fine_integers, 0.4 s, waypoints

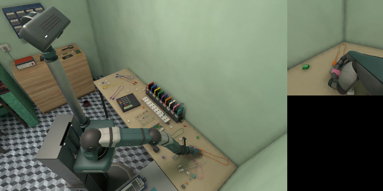R 767 190 12, 35 60 -72, 86 -51 0, 5, tips 18 33 106, 19 60 108, 7 46 62. Base. Camera 313 -366 1249, 1 69 -73, 100 0 1
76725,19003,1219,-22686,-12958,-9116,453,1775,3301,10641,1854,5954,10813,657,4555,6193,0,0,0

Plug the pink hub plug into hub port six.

76754,19279,3060,-22687,-12959,-9109,0,1822,4204,10079,1997,5016,10248,657,4555,6293,3,0,3
